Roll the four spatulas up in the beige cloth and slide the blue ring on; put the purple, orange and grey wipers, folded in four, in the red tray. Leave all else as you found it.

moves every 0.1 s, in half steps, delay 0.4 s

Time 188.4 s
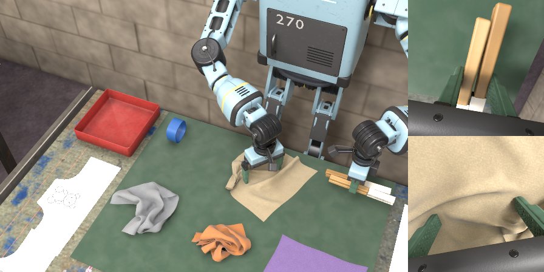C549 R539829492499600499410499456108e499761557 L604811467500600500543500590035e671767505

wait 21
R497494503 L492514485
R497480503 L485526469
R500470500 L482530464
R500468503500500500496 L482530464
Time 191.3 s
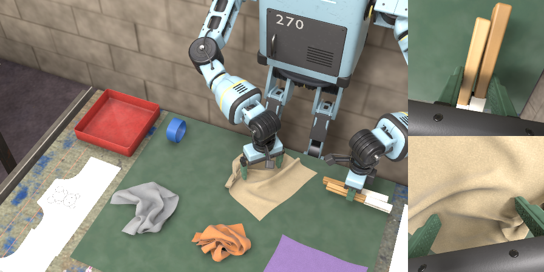C549 R539825493500600499408499462108e497760558 L602815462500600501543499590035e666768504

R485480546500472500500 L491524480
R485480546500472500496 L498518493
R485478546501472499500e460482520 L500514500
R487480543503474500496 L500512503
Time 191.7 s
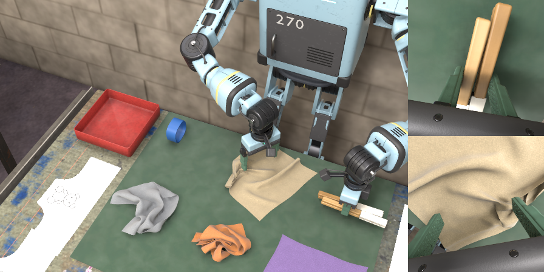C549 R537819500500600499414500449100e489758561 L598822454500600501543499590035e658769502

R491488524501484501500 L500510500
R499496507500496500496 L500506500
R500500500 L500504500
R500500500501500499496 L501504501
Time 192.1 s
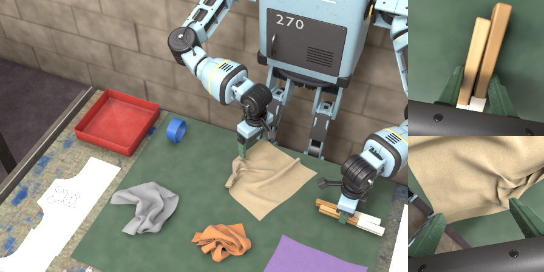C549 R533815510500600499427500431092e479756566 L597827451500600500543500590035e655770502

hold
R500502500500500500496
hold
R500500500500500500496
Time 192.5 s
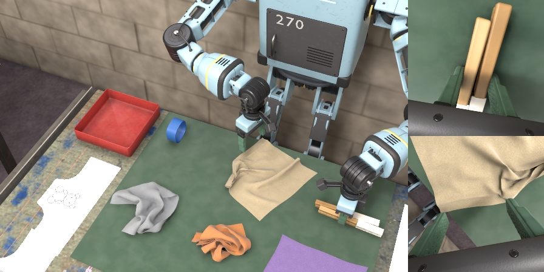C549 R532813513500600499432500427084e477755568 L596828451500600500543500590035e655771502

hold
R500500500500500500496
hold
R501500499500500500496
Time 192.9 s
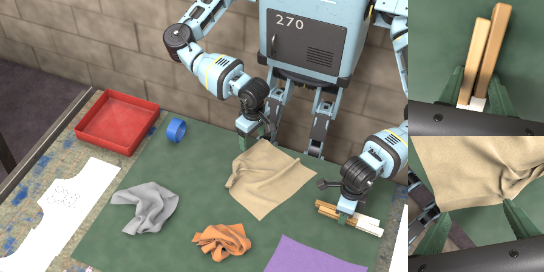C549 R532813513500600500432500426076e477755568 L596828452500600500543500590035e655771502

hold
R500500500500500500496
hold
R500500500500500500496
